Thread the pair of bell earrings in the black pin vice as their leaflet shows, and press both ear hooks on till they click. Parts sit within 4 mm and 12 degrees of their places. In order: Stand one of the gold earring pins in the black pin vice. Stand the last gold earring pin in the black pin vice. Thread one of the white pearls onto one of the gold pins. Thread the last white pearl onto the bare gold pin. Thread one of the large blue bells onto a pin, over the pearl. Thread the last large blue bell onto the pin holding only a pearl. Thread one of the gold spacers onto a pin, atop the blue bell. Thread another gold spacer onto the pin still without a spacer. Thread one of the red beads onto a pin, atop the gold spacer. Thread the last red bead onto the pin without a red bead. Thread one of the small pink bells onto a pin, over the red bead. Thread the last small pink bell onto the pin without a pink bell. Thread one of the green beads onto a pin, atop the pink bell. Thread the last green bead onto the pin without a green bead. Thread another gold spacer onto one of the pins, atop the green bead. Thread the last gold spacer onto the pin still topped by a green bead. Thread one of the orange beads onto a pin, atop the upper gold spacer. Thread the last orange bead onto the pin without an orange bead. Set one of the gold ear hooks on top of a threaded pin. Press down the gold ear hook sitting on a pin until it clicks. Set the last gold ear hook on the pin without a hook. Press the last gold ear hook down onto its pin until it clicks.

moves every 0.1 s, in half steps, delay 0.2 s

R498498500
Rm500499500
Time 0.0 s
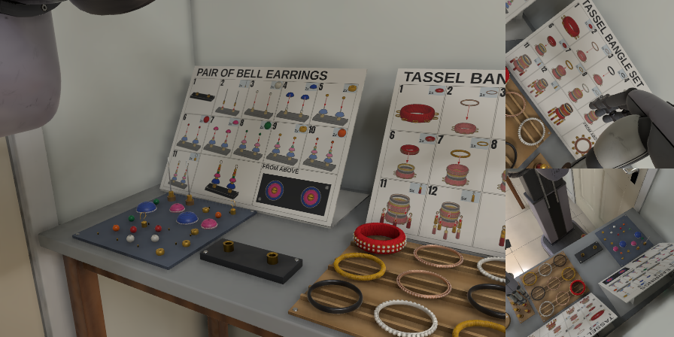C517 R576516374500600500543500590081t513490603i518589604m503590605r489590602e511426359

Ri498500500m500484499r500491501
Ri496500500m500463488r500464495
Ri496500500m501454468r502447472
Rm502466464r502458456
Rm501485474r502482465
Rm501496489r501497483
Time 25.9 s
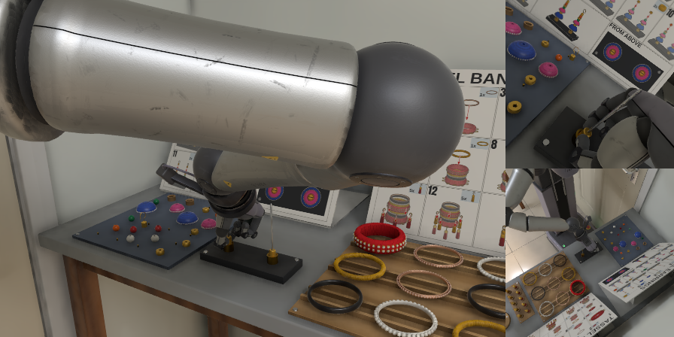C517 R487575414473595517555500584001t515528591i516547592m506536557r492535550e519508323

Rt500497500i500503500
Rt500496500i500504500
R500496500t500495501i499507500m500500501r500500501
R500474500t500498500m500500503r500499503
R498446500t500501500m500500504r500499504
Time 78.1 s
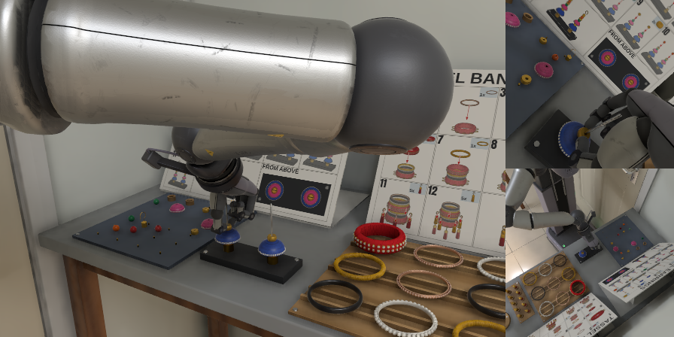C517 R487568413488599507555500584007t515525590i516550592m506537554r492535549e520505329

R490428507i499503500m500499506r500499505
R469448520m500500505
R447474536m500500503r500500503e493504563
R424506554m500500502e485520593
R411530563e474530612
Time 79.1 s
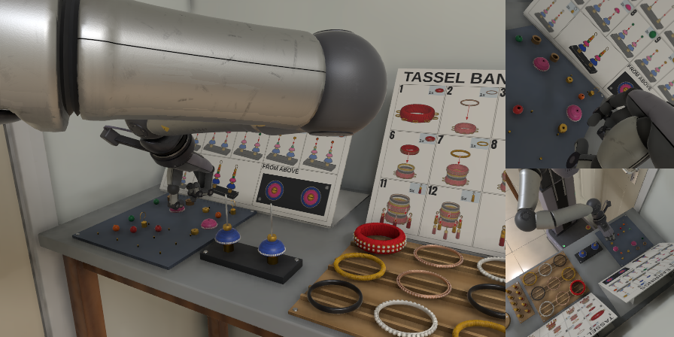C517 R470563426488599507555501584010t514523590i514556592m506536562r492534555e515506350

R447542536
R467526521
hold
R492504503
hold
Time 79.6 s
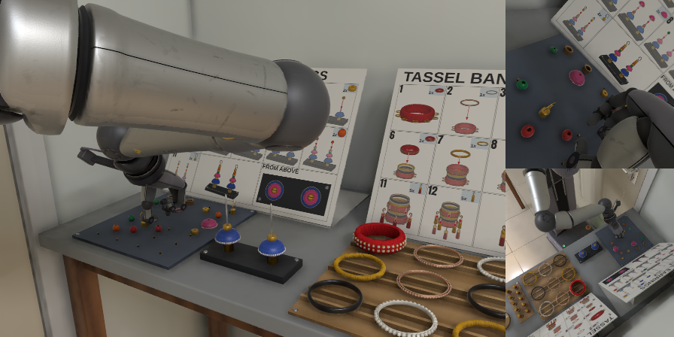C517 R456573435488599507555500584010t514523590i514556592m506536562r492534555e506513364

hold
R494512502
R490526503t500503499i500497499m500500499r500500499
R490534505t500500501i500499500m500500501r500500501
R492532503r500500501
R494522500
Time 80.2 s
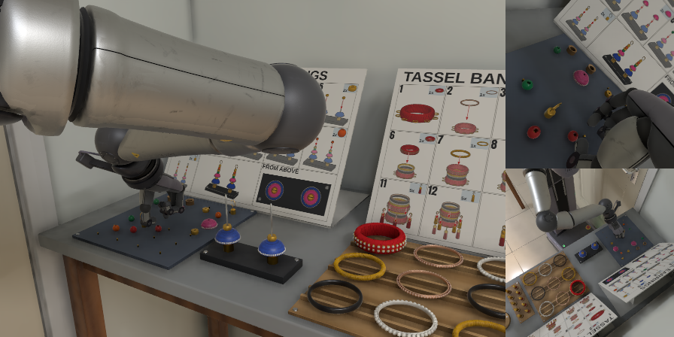C517 R455574436488599507555500584010t514523590i514556592m506536562r492534555e505514365

hold
R498504500r500500499
hold
Rt500500499
hold
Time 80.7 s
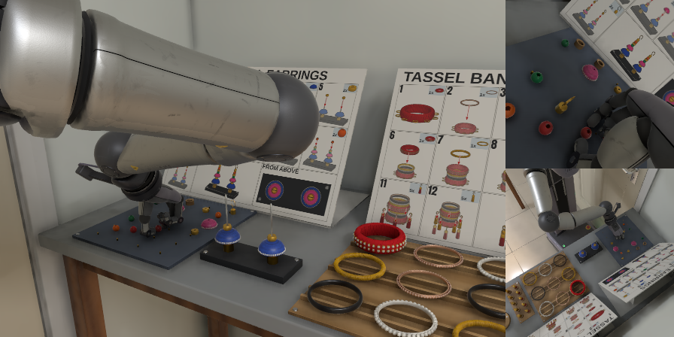C517 R454579436488599507555500584010t514524591i514555592m506536563r492534555e503516366

Rt500504500i500496500
Rt500505500i500495500
Rt500504500i501495500
Ri501495500
Ri501495500
Rt500498499i500499499m500500499
Rt500501498i500499498m500500498r500500498
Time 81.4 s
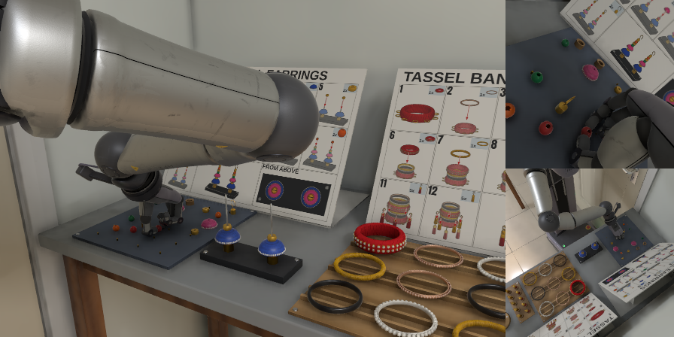C517 R454579436488599507555500584003t514528591i515550592m506536563r492534555e503516366

Rm500500497
Rt500504499i500497499m500500497r500500497
Rm500500497
R498496500t501502500m500500497r500500498
R500478498r500501498
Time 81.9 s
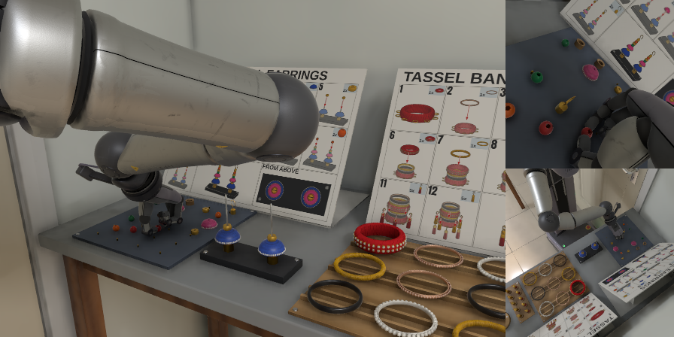C517 R454579436488599507555500584003t514527589i515548591m506537560r492534553e503516366

R506458496t501503499m500500498e511488491
R525438482e530472472
R550428466t500503499e546462448
R570426449e557454426
R584428440e559452407
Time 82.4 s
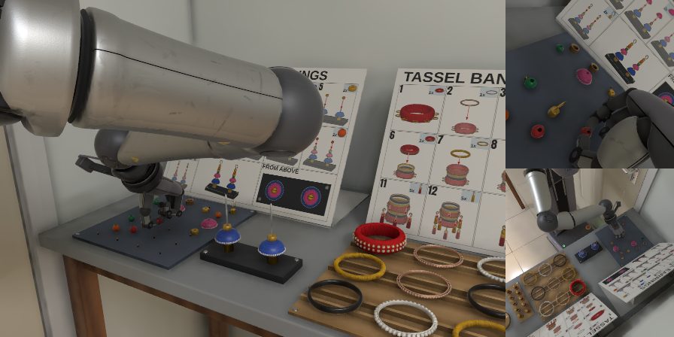C517 R456574436488599507555500584002t515528590i515548591m506537556r492535550e505514364

R591432435e556452393
R595436431e549456382
R597440430
R597444428
R599450428
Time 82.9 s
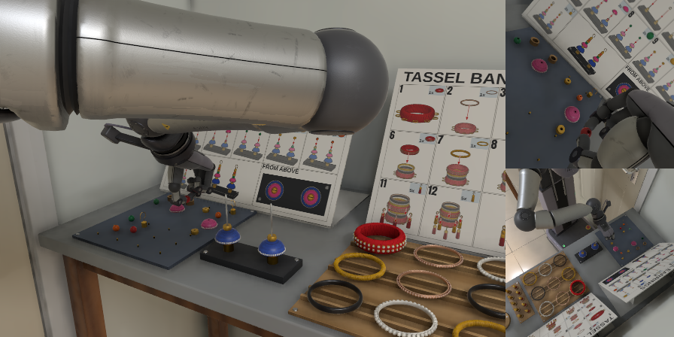C517 R470562426488599508555500584002t515528590i515548591m506537556r492535550e516505347

R601454428
R601462428
R597474430
R578492444
R555506460
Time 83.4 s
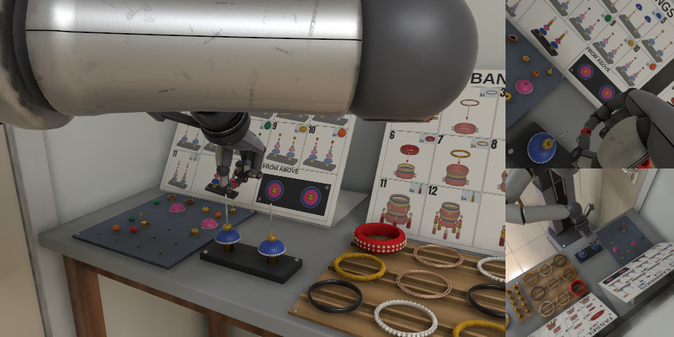C517 R492551411488599508555500584002t515528590i515548591m506537556r492535550e520498321

R530510478
hold
hold
hold
R500500500
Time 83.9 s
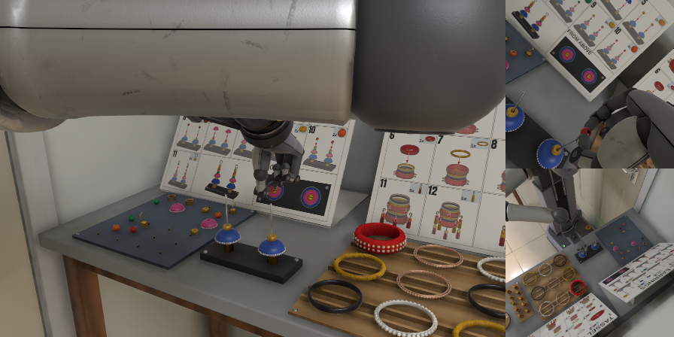C517 R503551403488599508555500584002t515528590i515548591m506537556r492535550e518497308

hold
R498502500
R498510500
R498520500
R498528500
R498532500
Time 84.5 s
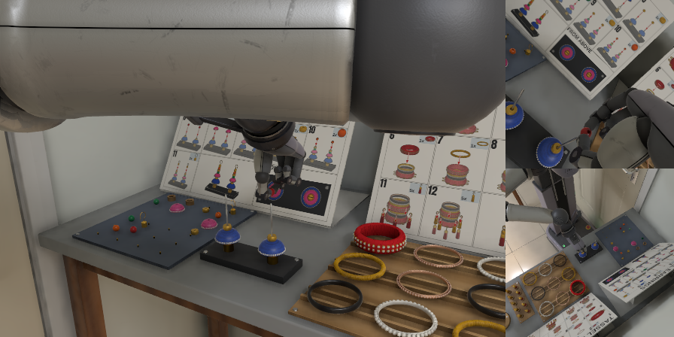C517 R504551402488599507555500584002t515528590i515548591m506537556r492535550e518497308

R498544500
R498558500
R498562500
R498558500
R498540500
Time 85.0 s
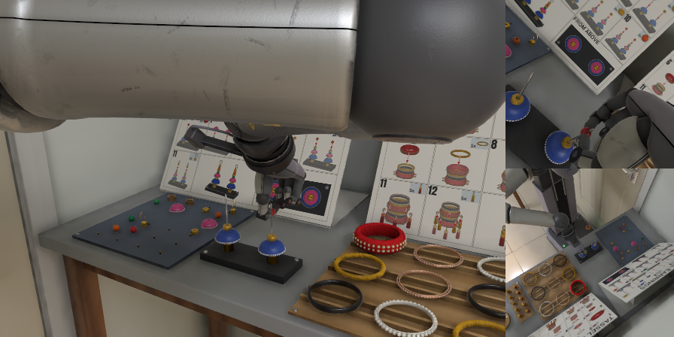C517 R504560402488599507555500584002t515528590i515548591m506537556r492535550e518498309

hold
hold
hold
hold
Rt500502499
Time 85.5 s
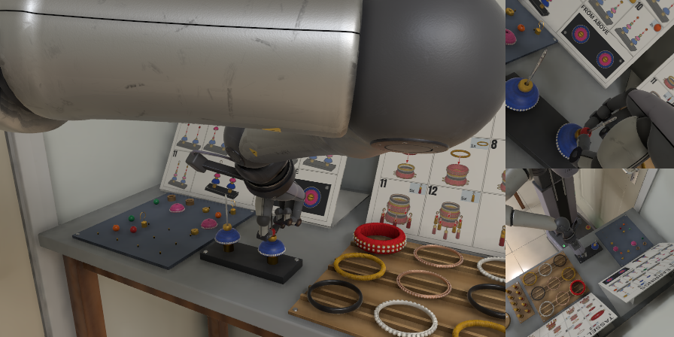C517 R504567402488599507555500584002t515528590i515548591m506537556r492535550e519499311

Rt500501500i500499500
Rt500499500i500501500
R498494502t500498500i500502500
R498472502t500496500i500503499
R498446502t500496500i500504500
R488420505500504500500t500498500i499504500m500500502r500500501
R475408512500508500500i499503500m500500504r500499503
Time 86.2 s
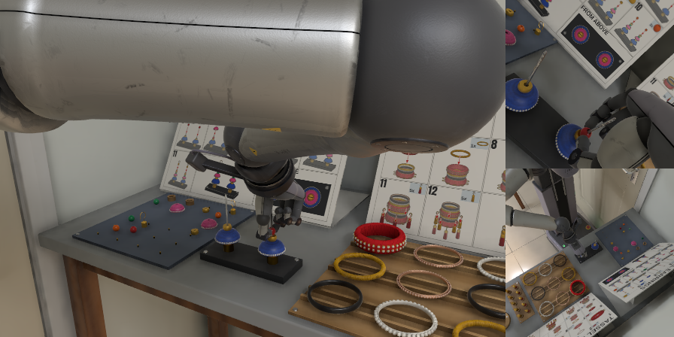C517 R504566402488599507555500584005t515526590i515550591m506537556r492535550e519499311

R446422528500518500500m500500505r500499504e507496544
R415448545500526500500i500501500e513508589
R392482556498534500500m500500502r500500502
R382508563500538500500
R379526565500538498500m500500501r500500501
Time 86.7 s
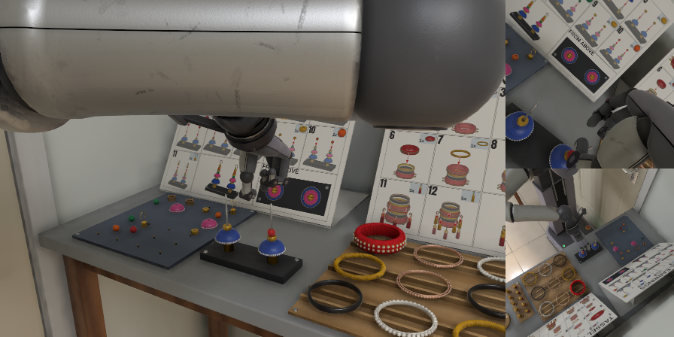C517 R497551406489599508561500579009t515524590i515554591m506536561r492534554e520498315

R379536565502538498500
R378544563502538498500e441544675
R380550561500538500500e424554660
R382556561500538500500e407560647
R384558561500538500500e396562630
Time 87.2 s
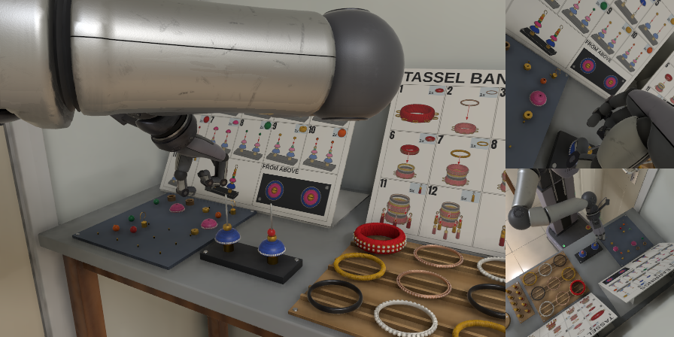C517 R477555417491599510578500563009t515524590i515555591m506536562r492534555e516503349

R386560559502536500500
R392560554502534500500e387542599
R411552543502526500500e402522578
R434542531500520500500
R461524517
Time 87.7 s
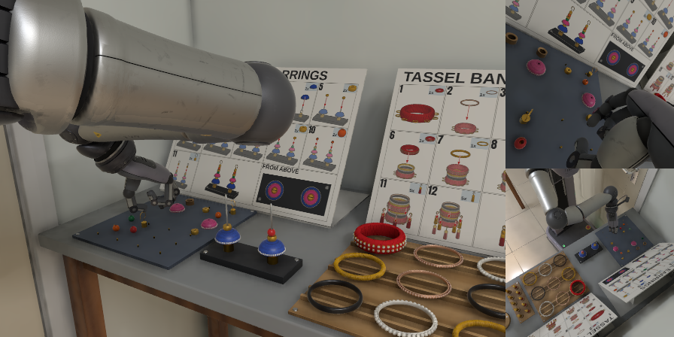C517 R452568430494599512592500539009t515524590i515555591m506536562r492534555e496514375

R481512507
R492504503
hold
hold
hold
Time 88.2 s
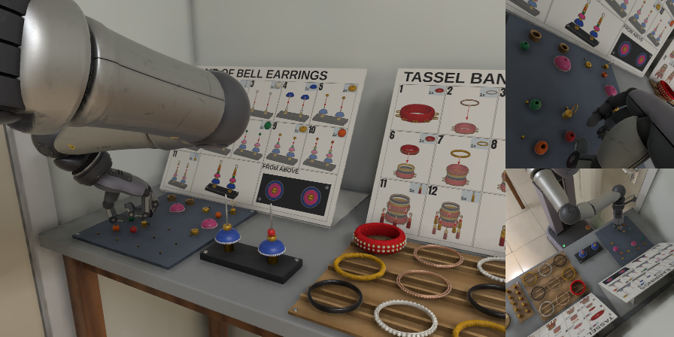C517 R444573434496599512595500531009t515524590i515555591m506536562r492534555e486516382

R498512504
R496526506
R494534506
R496532504
R496522502
hold
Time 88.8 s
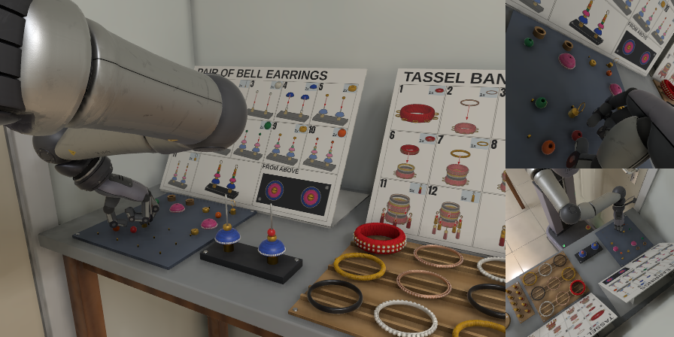C517 R444576435495599512595501531009t515524590i515555591m506536562r492534555e485517382

hold
hold
hold
Rt500504500i500496500
hold
Ri501495500
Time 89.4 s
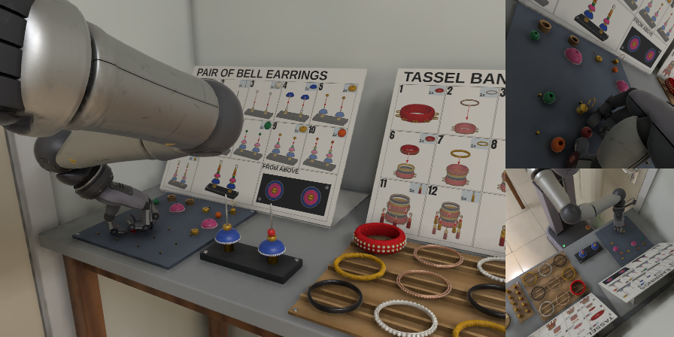C517 R443579436495599513595501531009t515524590i515555591m506536562r492534555e484519382

Rt500502500i501495500
Ri501495500
Rt500498500i500500499
Rt500501499i500498498m500500499r500500499
Rm500500497r500500497
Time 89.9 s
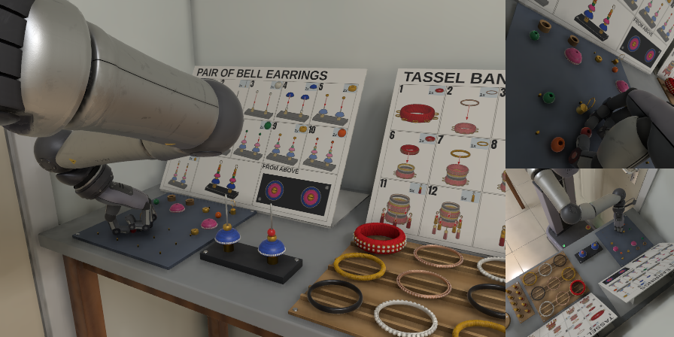C517 R443579436495599513595501531003t515527590i516549592m506536562r492534555e484519382

Rt500503499i500497499
R502496498m500500497r500500498
R510484493500496500500m500500497r500500498
R523468486502490500500i500497499
R548452474502478500500m500500498r500501498
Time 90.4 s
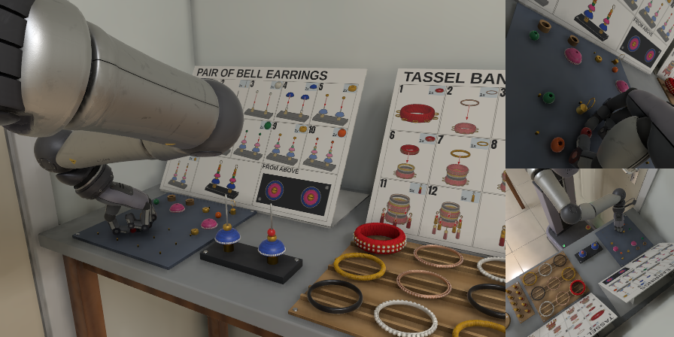C517 R443579436495599513595501531002t515527590i515548591m506536559r492534553e484519382

R571444462500468500500t500503499
R587438455500462498500e607446424
R595438451500458500500e609442403
R594436449500456500500e602446388
R596438449500456500500
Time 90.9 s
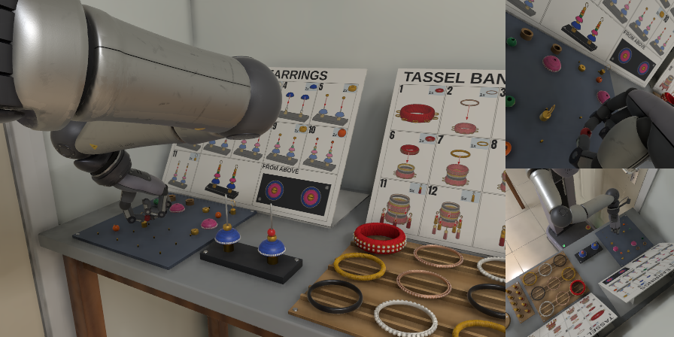C517 R453571431494599512590500544002t515528590i515548591m506537556r492535550e497511375

R594438449500456500500
R594440449500456500500
R590442449500458500500
R587448453500460500500
R571460461500468500500
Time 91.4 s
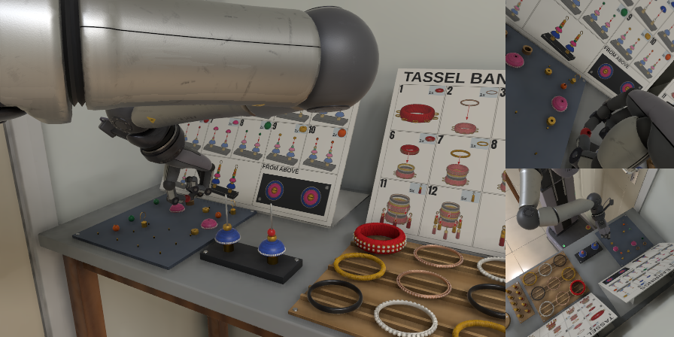C517 R473559421490599510572500569002t515528590i515548591m506537556r492535550e515500350

R554472472500476500500
R531484484500484500500
hold
R504496498
hold
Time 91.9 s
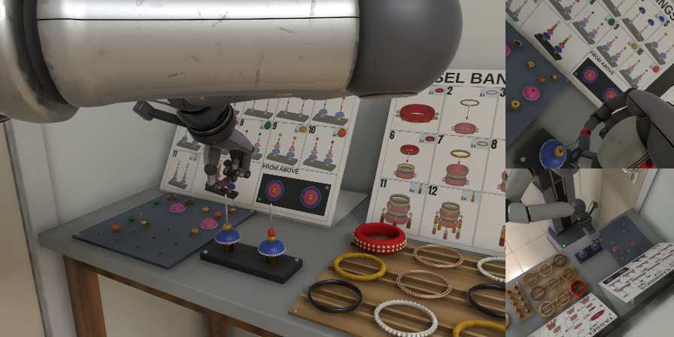C517 R486552414488599508556500583002t515528590i515548591m506537556r492535550e520495329

hold
hold
R498510500
R498520498
R498528498
R498532500
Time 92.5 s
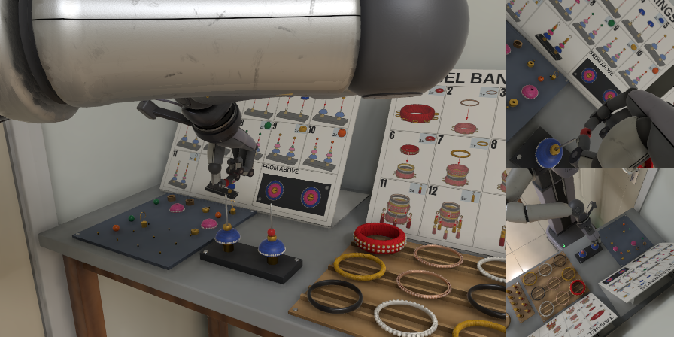C517 R487551413488599508555500584002t515528590i515548591m506537556r492535550e520495327

R498546500e498522506
R498558502
R498564500
R498556500
R498540500
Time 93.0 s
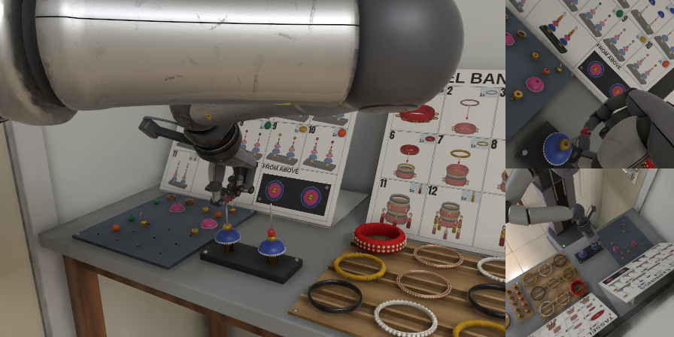C517 R487558413488599507555500584002t515528590i515548591m506537556r492535550e520498328

hold
hold
hold
hold
Rt500502499
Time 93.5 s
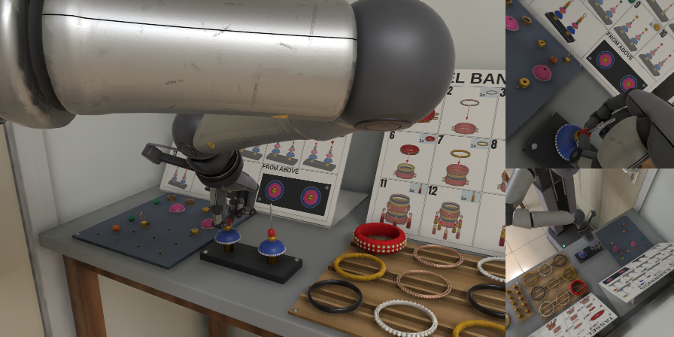C517 R487567413488599508555500584002t515528590i515548591m506537556r492535550e520501330

Rt500501500i500499500
Rt500499500i500501500
R498494500t500498500i500502500
R498472500t500496501i500503500
R498450500t500495500i500504499
R494440506500506498500t499489500i498513500m500500503r500499502
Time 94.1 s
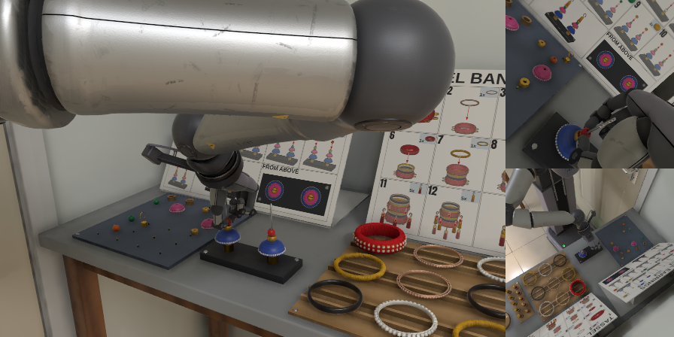C517 R487567413488599508555500584004t515526590i515549591m506537556r492535550e520501330

R491448515500512498500t499491500i498513500m500500504r500499504
R482474533500524500500m499500505r500499504
R478500552500534500500r500500503e488514581
R473522564500542500500r500500502e478524606
R471536568500548500500m500500501
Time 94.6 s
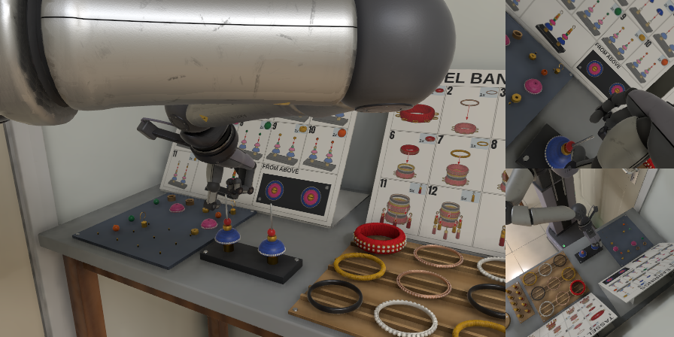C517 R486558415489599508559500580022t514515591i514563591m506536560r492534553e520498332

R469542571500550498500
R469544571500550498500
R467546569500548498500
R469546567502546500500
R474542554502538500500
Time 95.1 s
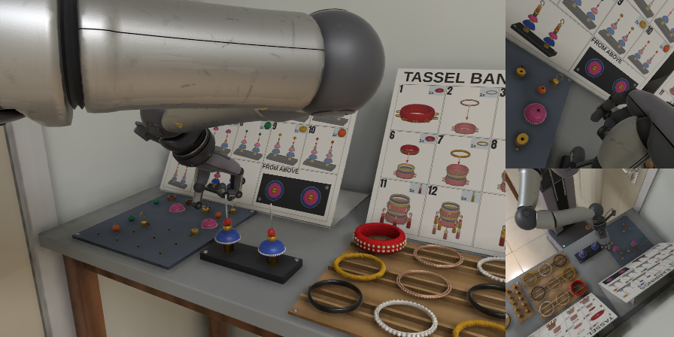C517 R481564428492599511581500558023t514515591i513564591m505536562r492534555e514503354

R479534542502528500500
R488522525500518498500
hold
hold
hold
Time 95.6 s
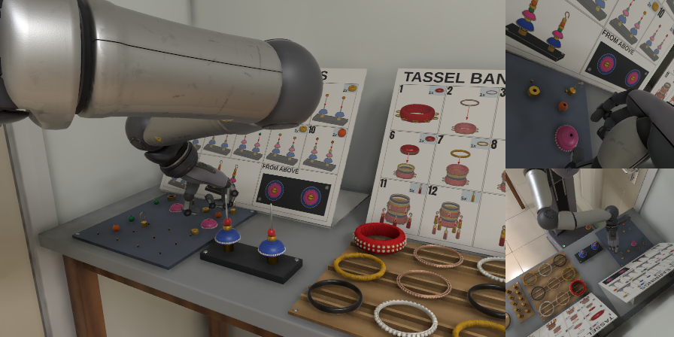C517 R477572439495599513593500537023t514515591i513564591m505536562r492534555e504508368

hold
R496514502
R494528504e492522501
R494536504e492524501
R496534502
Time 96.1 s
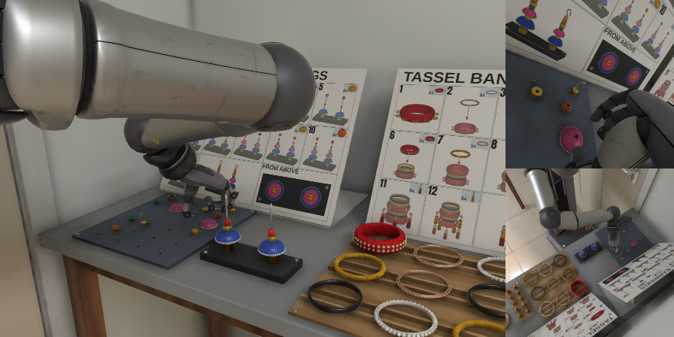C517 R477573440496599513594500535023t514515591i513564591m505536562r492534555e503509369

hold
hold
hold
hold
Rt500504500i500496500
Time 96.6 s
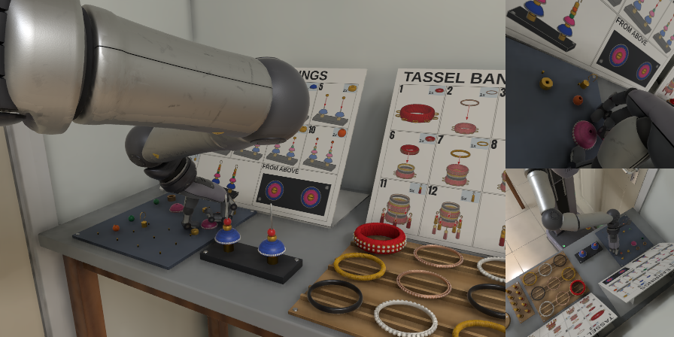C517 R476579440496599513594500535023t514515591i513564591m505536562r492534555e501513370

R498500500500498500500i500495500
Rt500504500
Ri500495500
Rt500502500i500495500
Rt501502500i501495500
Rt500501500i500499500
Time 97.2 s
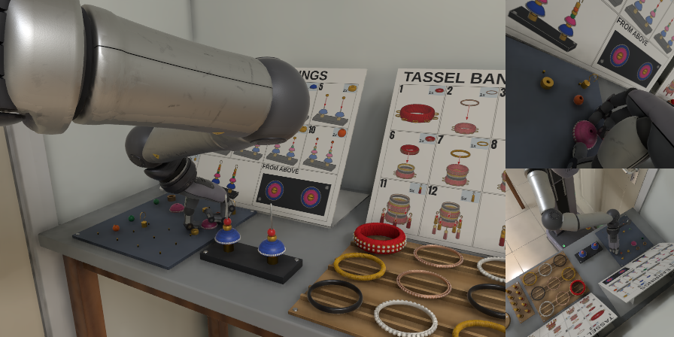C517 R476579440496599512593500536016t514519590i514559591m505536562r492534555e501513370

Rt500501499i500498499m500500499r500500499
Rm500500498r500500498
R498498498t500503499i500496499m500500497r500500497
R498482498m500500497
R500466498i501496499r500500498
R505448492m500500498r500501498
R511438483
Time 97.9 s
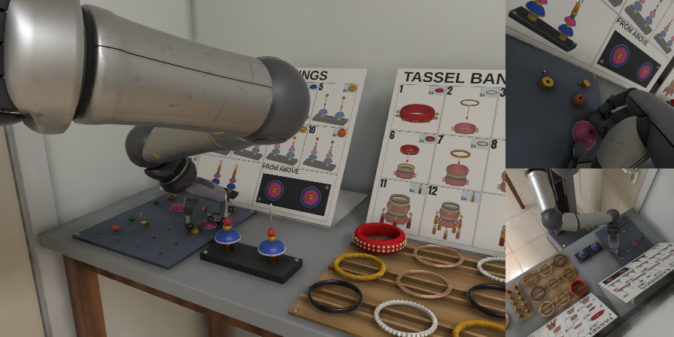C517 R476579440496599512593500536014t514520591i514557592m505536559r492534553e502512370

R516436473500498500500
R523440464500496500500
R529446458500494500500
R531450454500492500500
R532456449500492500500e539478437
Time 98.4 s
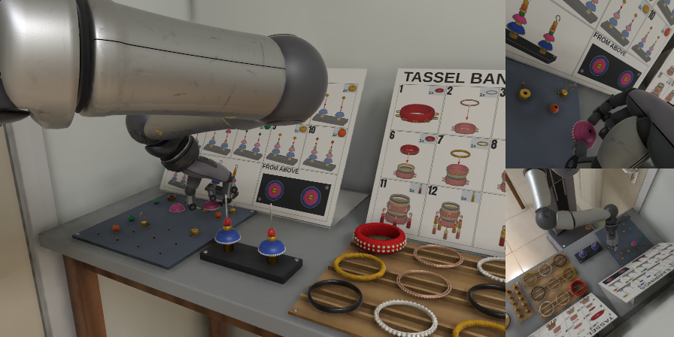C517 R479568437495599513593500537014t514520591i515557592m505536557r492535551e506506366

R534458447500492500500e537480433
R536462445500492500500e535482429
R536462445500492500500e532482425
R536466445500492500500
R538468445500492500500
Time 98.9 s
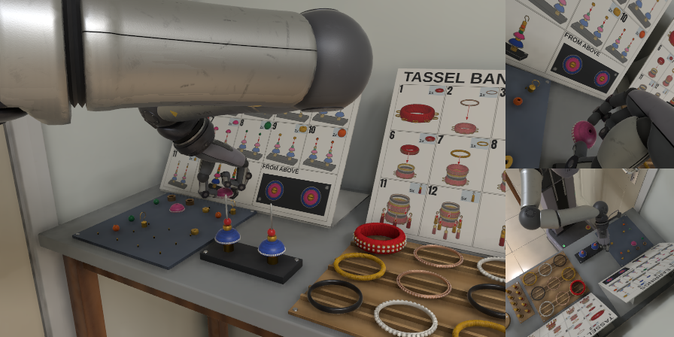C517 R486559427495599513591500542014t514520591i515557592m505536557r492535551e514501354

R538472443500492500500
R538472443500492500500
R538476441498492500500
R540478441498490500500
R540482443500492500500
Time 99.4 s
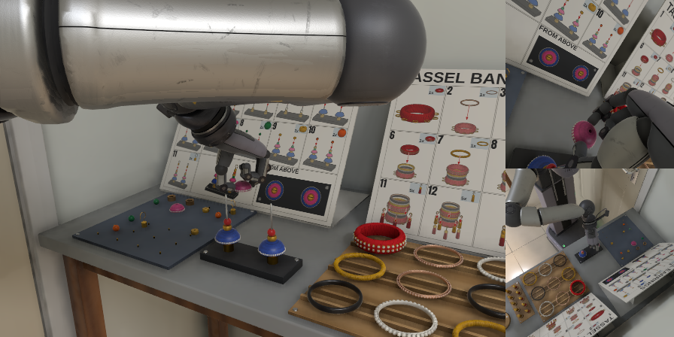C517 R493554417494599513589500546014t514520591i515557592m505536557r492535551e519498338

R538486445500492500500
R531496454500494500500
R522502466500494500500
R512506479
hold
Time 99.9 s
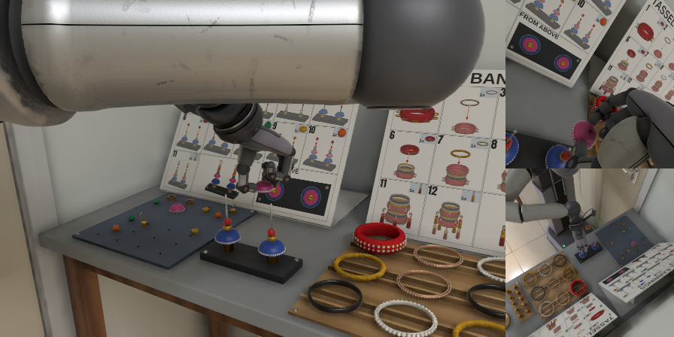C517 R502550405493599512586500552014t514520591i515557592m505536557r492535551e520496321

hold
hold
hold
R498514500
R498526500
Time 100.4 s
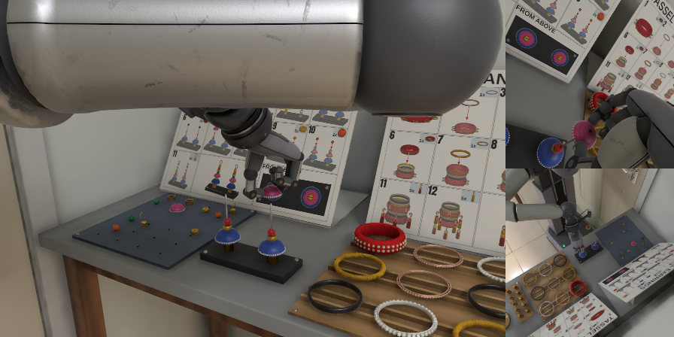C517 R503551402492599512585500553014t514520591i515557592m505536557r492535551e520496317

R498534500
R498532502
R498536500
R498542500
R498550500
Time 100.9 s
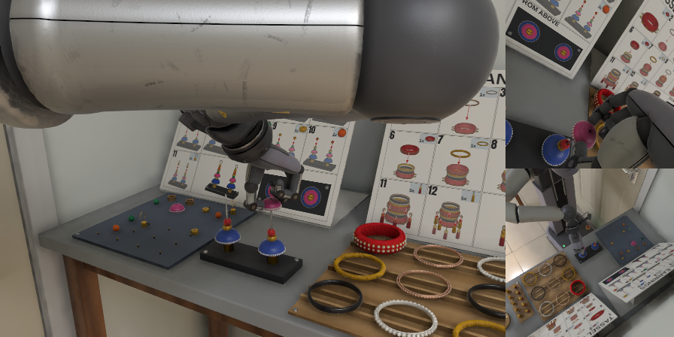C517 R503556402492599512585500553014t514520591i515557592m505536557r492535551e520497317

R498552500
R498538500
R498522500
hold
hold
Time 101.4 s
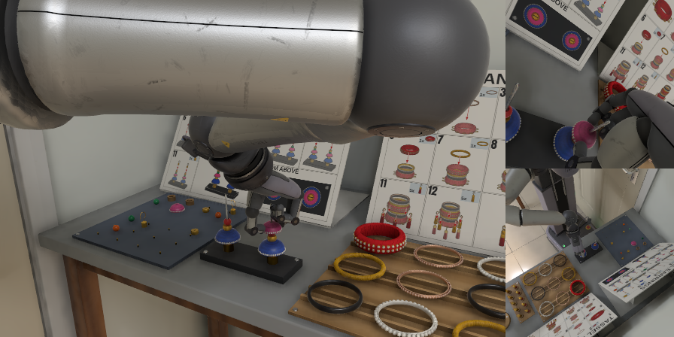C517 R503565402492599512585500553014t514520591i515557592m505536557r492535551e520499319

hold
Rt500501499i500497498
Rt500501500i500499500
Rt500499500i500501500
Rt500498500i500502500
Rt500496500i500504500
